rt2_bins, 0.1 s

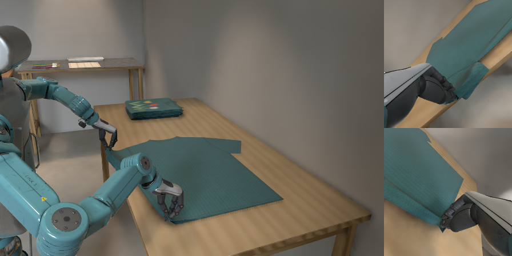R 548 -251 37, 0 0 -100, 100 0 0, 0, tips 16 38 125, 22 51 126, 6 51 126. L 432 256 67, 0 0 -100, -100 0 0, 0, tips 15 -38 125, 22 -49 125, 4 -48 125. Base. Camera 282 -1044 649, 36 86 -36, 93 -38 3

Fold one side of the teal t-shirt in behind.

0 130 128 131 128 128 128 255 128 128 128 128 128 128 128 128 128 137 128 137 128 128 128 254 128 128 128 128 128 128 128 128 128 128 128 128
